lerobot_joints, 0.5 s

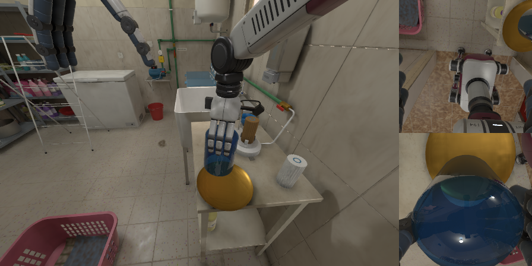R joints 169 0 23 97 -13 -57 -131, 567 -110 1013, 0 0 -100, -93 37 -1, 96, tips 0 -56 145, 23 53 147, 0 58 146, -23 53 147. L joints 163 24 70 76 -43 -108 141, 522 137 1248, 0 0 -100, 0 -100 0, 126, tips 0 76 145, 23 -74 147, 0 -74 147, -23 -74 147. Torso joints 123. Camera 236 -8 1276, 81 -7 -58, -9 -100 0
{"right_j1.pos": 169.3, "right_j2.pos": 0.4, "right_j3.pos": 22.6, "right_j4.pos": 97.4, "right_j5.pos": -13.0, "right_j6.pos": -57.2, "right_j7.pos": -130.9, "right_grip.pos": 76, "right_thumb_x.pos": 0.0, "right_thumb_y.pos": -55.9, "right_thumb_z.pos": 145.0, "right_index_x.pos": 23.0, "right_index_y.pos": 53.5, "right_index_z.pos": 146.9, "right_middle_x.pos": 0.0, "right_middle_y.pos": 57.9, "right_middle_z.pos": 146.4, "right_ring_x.pos": -23.0, "right_ring_y.pos": 52.8, "right_ring_z.pos": 147.0, "left_j1.pos": 162.7, "left_j2.pos": 23.6, "left_j3.pos": 70.3, "left_j4.pos": 75.7, "left_j5.pos": -42.6, "left_j6.pos": -107.6, "left_j7.pos": 140.6, "left_grip.pos": 100, "left_thumb_x.pos": 0.0, "left_thumb_y.pos": 75.7, "left_thumb_z.pos": 144.9, "left_index_x.pos": 23.0, "left_index_y.pos": -74.0, "left_index_z.pos": 146.6, "left_middle_x.pos": 0.0, "left_middle_y.pos": -74.0, "left_middle_z.pos": 146.6, "left_ring_x.pos": -23.0, "left_ring_y.pos": -74.0, "left_ring_z.pos": 146.6, "t1.pos": 122.6}

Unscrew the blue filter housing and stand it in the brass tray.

{"right_j1.pos": 164.6, "right_j2.pos": -2.0, "right_j3.pos": 22.5, "right_j4.pos": 103.2, "right_j5.pos": -14.2, "right_j6.pos": -46.4, "right_j7.pos": -128.0, "right_grip.pos": 64, "right_thumb_x.pos": 0.0, "right_thumb_y.pos": -25.1, "right_thumb_z.pos": 143.2, "right_index_x.pos": 23.0, "right_index_y.pos": 36.8, "right_index_z.pos": 147.0, "right_middle_x.pos": 0.0, "right_middle_y.pos": 35.2, "right_middle_z.pos": 146.5, "right_ring_x.pos": -23.0, "right_ring_y.pos": 38.7, "right_ring_z.pos": 146.9, "left_j1.pos": 162.7, "left_j2.pos": 23.6, "left_j3.pos": 70.3, "left_j4.pos": 75.7, "left_j5.pos": -42.6, "left_j6.pos": -107.5, "left_j7.pos": 140.6, "left_grip.pos": 100, "left_thumb_x.pos": 0.0, "left_thumb_y.pos": 75.7, "left_thumb_z.pos": 144.9, "left_index_x.pos": 23.0, "left_index_y.pos": -74.0, "left_index_z.pos": 146.6, "left_middle_x.pos": 0.0, "left_middle_y.pos": -74.0, "left_middle_z.pos": 146.6, "left_ring_x.pos": -23.0, "left_ring_y.pos": -74.0, "left_ring_z.pos": 146.6, "t1.pos": 122.6}
